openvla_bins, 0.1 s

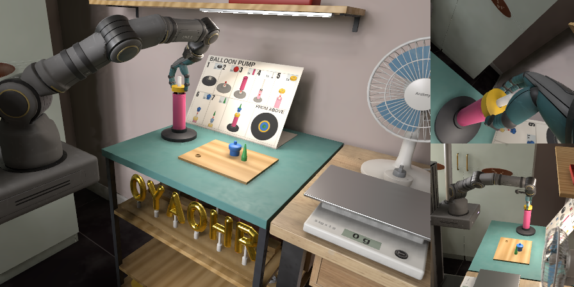R -124 -198 1085, -5 92 38, -76 -28 58, 49, tips 12 9 105, 18 70 105, 3 70 105. Base. Camera 1300, 5 -92 -38

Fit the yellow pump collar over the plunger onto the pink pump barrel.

128 128 128 128 115 123 107 128 128 128 128 128 128 128 128 128 128 128 128
